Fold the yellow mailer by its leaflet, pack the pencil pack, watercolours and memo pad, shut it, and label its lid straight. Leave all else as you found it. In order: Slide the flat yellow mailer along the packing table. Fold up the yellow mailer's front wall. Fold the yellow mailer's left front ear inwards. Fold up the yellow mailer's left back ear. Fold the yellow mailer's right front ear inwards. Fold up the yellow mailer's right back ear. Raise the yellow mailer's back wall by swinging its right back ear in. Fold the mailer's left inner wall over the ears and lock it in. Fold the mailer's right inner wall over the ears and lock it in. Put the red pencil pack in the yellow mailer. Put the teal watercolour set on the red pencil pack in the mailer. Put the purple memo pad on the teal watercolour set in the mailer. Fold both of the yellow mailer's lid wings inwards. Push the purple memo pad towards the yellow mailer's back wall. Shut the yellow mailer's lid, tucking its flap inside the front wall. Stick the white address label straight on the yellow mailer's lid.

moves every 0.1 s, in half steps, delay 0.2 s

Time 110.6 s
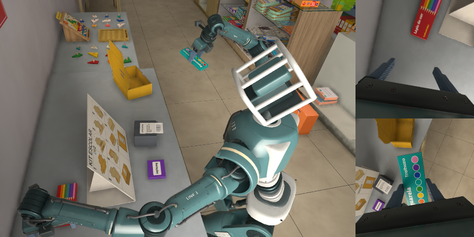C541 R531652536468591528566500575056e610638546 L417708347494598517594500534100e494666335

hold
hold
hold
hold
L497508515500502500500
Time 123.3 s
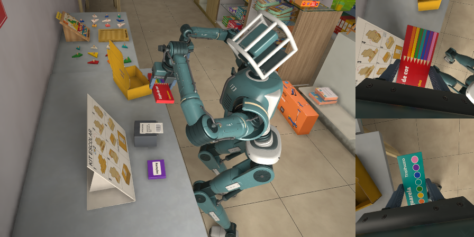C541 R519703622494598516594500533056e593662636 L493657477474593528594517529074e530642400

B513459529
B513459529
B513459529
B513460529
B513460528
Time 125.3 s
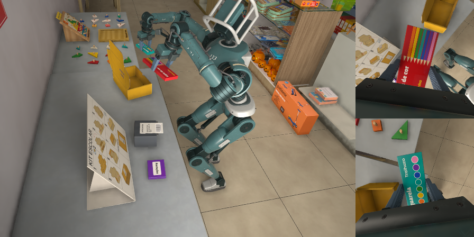C541 R458703659488598513574500567056e521662701 L491657516466593516576517563074e555642459

B507477517
B507479515
B506480514
B505482513
B505484511
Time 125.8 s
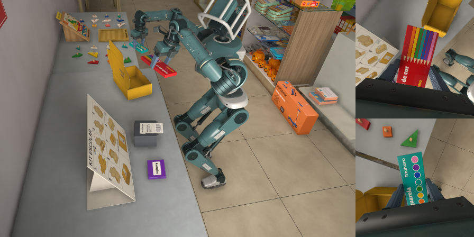C541 R447703663487599512570500572056e507662709 L489657522465593513571517568074e556642470

B504486510
B504488509
B503490507
B503492505
B502494504
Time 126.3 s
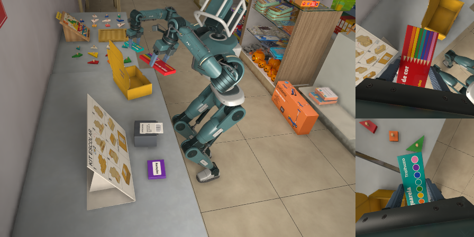C541 R439703665487598511567500574056e498662713 L487657526464593512568517571074e557642476

B501495504
hold
hold
hold
hold
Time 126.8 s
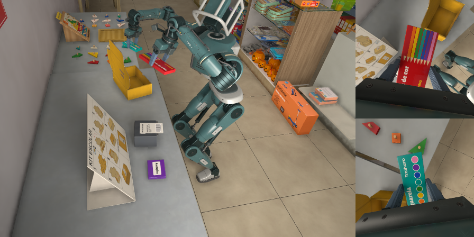C541 R437703666487598511566500575056e494662715 L487657527464593511567517572074e557642479

hold
L495508512
L489518525501502497500
L478532545501506497500
L471542561501508497500
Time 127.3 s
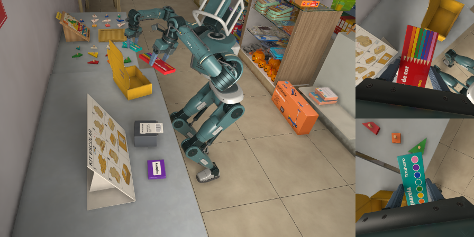C541 R437703666487598511566500575056e494662714 L487657528464593511567517572074e557642479

L468552572501508495500
L463556577501506495500e444494530
L463556579501506495500e440494537
L463556579501508495500e438500541
L462556578501508495500
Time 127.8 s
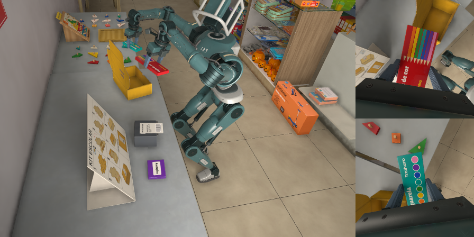C541 R437703666487598511566500575056e494662714 L479669544469594514572514568074e544641484

L463556579502508496500
L465556578502508496500
L465556578501508495500
L463556579501508495500e442514559
L463556579502508496500e447516563
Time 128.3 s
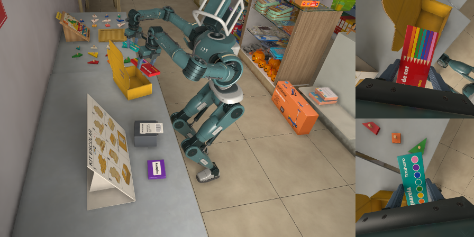C541 R437703666487598511566500575056e494662714 L468685565475595517577509563074e527643496

L463556577501508497500e449522567
L463558577500508496500e451530570
L463556579501508495500e454532573
L465556578502508496500e457534578
L466552573502508496500e466536573
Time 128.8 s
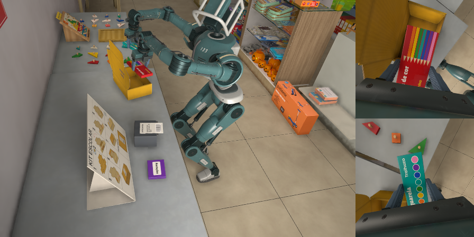C541 R437703666487598511566500575056e494662714 L458700586481596519582505557074e512649514

L468548565502506496500e472534572
L477536548501504497500
L486522531
L492508514500502500500
L498502504
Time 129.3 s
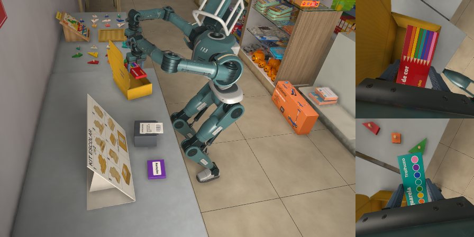C541 R437703666487598511566500575056e494662714 L449714604487597522586500551074e503658533

L500500500
hold
L499500498
L494508494
L489522488
L485538486
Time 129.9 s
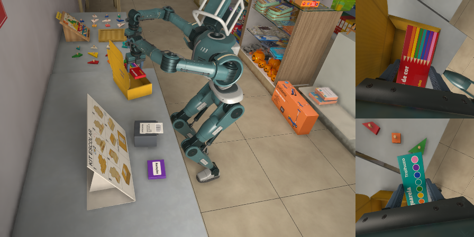C541 R437703666487598511566500575056e494662714 L448715606487597522586500551074e502659535

L485552486
L490562490
L494566494
L497564499e498530504
L497560499e499524505
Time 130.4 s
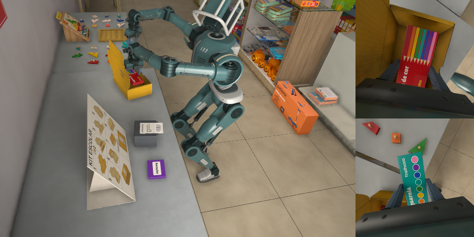C541 R437703666487598511566500575056e494662715 L445726603487597522586500551074e501666535

L500546500
L500532500
L500520500
L500512500
L500506500
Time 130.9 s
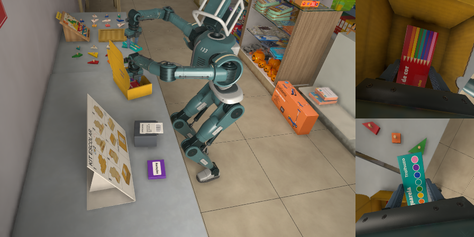C541 R437703666487598511566500575056e494662714 L445740603487597522586500551074e501673536

hold
hold
L500502500500502500516
hold
L500500500500500500500
hold
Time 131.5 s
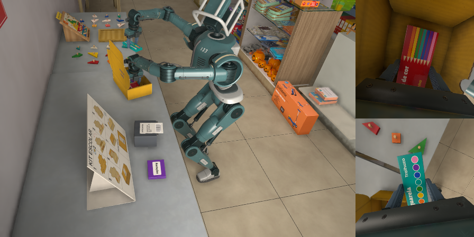C541 R437703666487598511566500575056e494662714 L445742603487597522586500550077e501674536

hold
L500498500
L502484499
L503462501
L503436501
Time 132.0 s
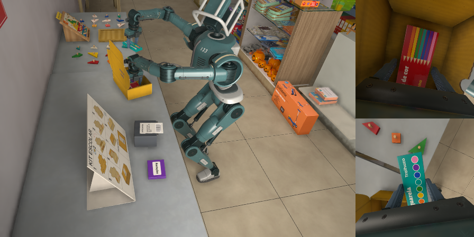C541 R437703666487598511566500575056e494662714 L445742603487597522586500550090e501674536

L504414502
L504414502e503450501
L503432501
L501458502
L500482500
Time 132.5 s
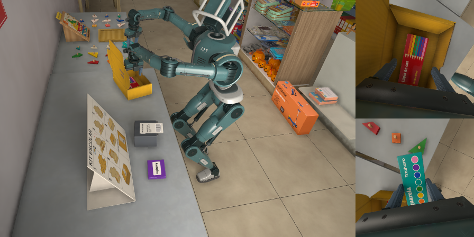C541 R437703666487598511566500575056e494662714 L445723603487597522586500550090e501665534

hold
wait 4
L500502500
hold
hold
hold
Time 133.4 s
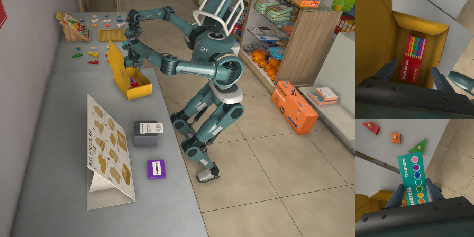C541 R437703666487598511566500575056e494662714 L445719603487597522586500550090e502662534

L510496490500500500512
L524492477500502500500
L542486457
L556484442497504499500
L563482429496506498500e532474419
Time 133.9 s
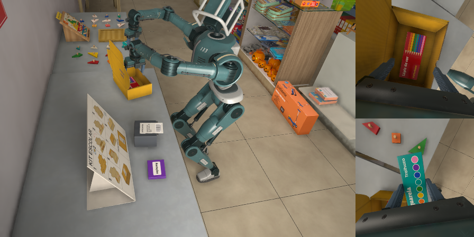C541 R437703666487598511566500575056e494662714 L449718600487597522587500550102e503661531

L561482421496506498500e540472417
R501500497 L556486412495508499500
R500500493500502500500 L552488405494508497500
R502502480500504500500 L548490403494508497500
R503504466500508500500 L545490402494508497500
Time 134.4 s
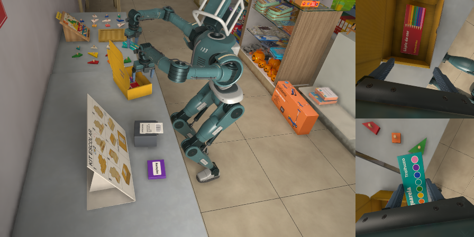C541 R437703665487599511566500575056e494662714 L465714579489597520589501545102e512656509

R504506451500512500500 L545492402494510497500e563496429
R504506440500514500500 L544492401494510497500e568496433
R506508434500516500500 L539494399494508497500e567500440
R505508432500516500500 L530494400494508497500
R505508432500516500500 L521498397495508499500
